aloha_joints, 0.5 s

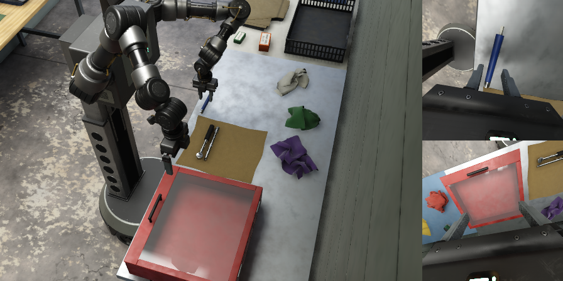R joints 150 -5 140 105 34 48 173, 485 -407 414, 0 0 -100, 0 100 0, 110. L joints 83 30 -119 134 -70 -27 102, 323 220 46, 0 0 -100, 100 2 0, 40. Torso joints 841. Base. Camera 928 -1167 1545, -25 59 -77, 93 36 -3
[1.443, 0.530, -2.068, 2.346, -1.222, -0.470, 1.779, 0.36, 2.611, -0.081, 2.450, 1.833, 0.596, 0.834, 3.013, 1.00, 0.841, 0.000, 0.000, 0.000]

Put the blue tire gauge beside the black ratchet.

[1.388, 0.492, -2.071, 2.288, -1.209, -0.504, 1.755, 0.33, 2.611, -0.082, 2.450, 1.834, 0.596, 0.834, 3.013, 1.00, 0.841, 0.000, 0.000, 0.000]
